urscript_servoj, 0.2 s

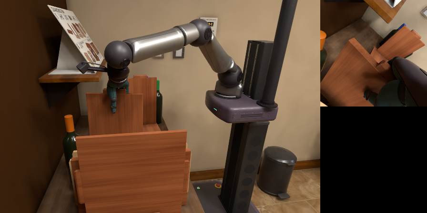R joints -33 55 -2 44 -31 98 117, 623 229 346, 0 0 -100, 9 -100 0, 6, tips 20 36 123, 22 59 125, 3 56 125, -12 53 120, -27 55 109. Torso joints 733. Base. Camera 584 945 631, -17 -92 -37, -99 17 2
servoj([-0.5788, 0.9606, -0.0373, 0.7673, -0.5457, 1.7092, 2.0390])
rq_move(238)
set_thumb([0.020, 0.036, 0.123])
set_index([0.022, 0.059, 0.125])
set_middle([0.003, 0.056, 0.125])
set_ring([-0.012, 0.053, 0.120])
set_little([-0.027, 0.055, 0.109])
set_torso([0.733])
set_base([0.000, 0.000, 0.0000])

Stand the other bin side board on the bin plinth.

servoj([-0.5786, 0.9581, -0.0383, 0.7606, -0.5455, 1.7173, 2.0337])
rq_move(255)
set_thumb([0.019, 0.075, 0.101])
set_index([0.020, 0.036, 0.114])
set_middle([0.005, 0.042, 0.117])
set_ring([-0.012, 0.051, 0.119])
set_base([0.000, 0.000, -0.0001])
